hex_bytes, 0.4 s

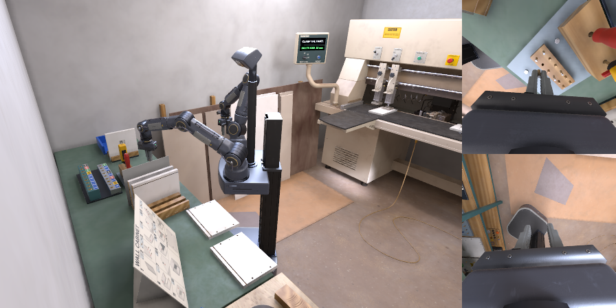R -50 791 2032, 0 100 0, 73 0 69, 34. L -529 802 1612, 1 100 0, -97 1 24, 6. Base. Camera 946, 0 43 90, 100 1 0

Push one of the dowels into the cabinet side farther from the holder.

800800800800800800B10A5D5F943F80F79E9AEFFF800800800
